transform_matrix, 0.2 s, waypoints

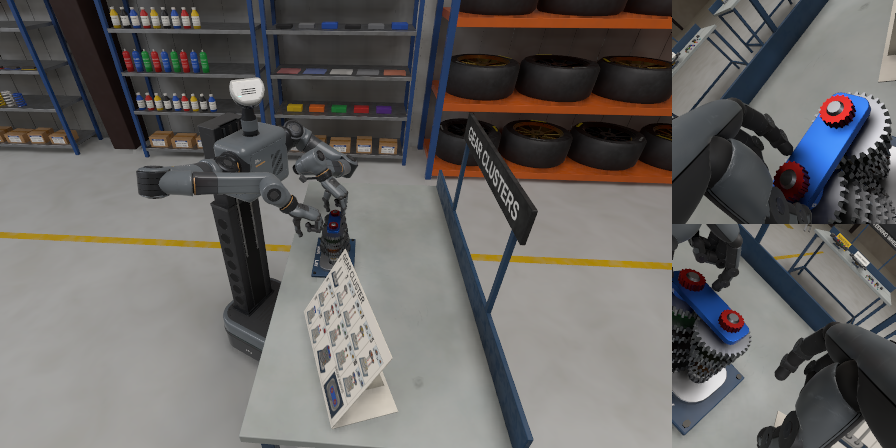R 473 -221 1110, 2 3 -100, 77 64 4, 31, tips 17 14 123, 26 79 125, 6 43 74, -13 40 66. L 451 -7 1068, 0 0 -100, -100 -1 0, 33, tips 17 -13 124, 27 -80 125, 6 -44 75, -13 -40 67. Base. Camera 1071 -1065 1881, -41 70 -58, 86 50 0
right matrix: -0.639 0.769 0.019 0.473 0.769 0.639 0.033 -0.221 0.013 0.036 -0.999 1.110; gripper: 0.031; thumb: 0.017 0.014 0.123; index: 0.026 0.079 0.125; middle: 0.006 0.043 0.074; ring: -0.013 0.040 0.066
left matrix: 0.015 -1.000 -0.003 0.451 -1.000 -0.015 -0.001 -0.007 0.001 0.003 -1.000 1.068; gripper: 0.033; thumb: 0.017 -0.013 0.124; index: 0.027 -0.080 0.125; middle: 0.006 -0.044 0.075; ring: -0.013 -0.040 0.067
base: 0.000 0.000 0.000

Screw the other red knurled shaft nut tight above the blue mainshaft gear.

right gripper: 0.030
left matrix: 0.299 -0.954 -0.011 0.450 -0.954 -0.299 -0.003 -0.006 -0.001 0.012 -1.000 1.068; gripper: 0.032; index: 0.026 -0.080 0.125; middle: 0.006 -0.044 0.074
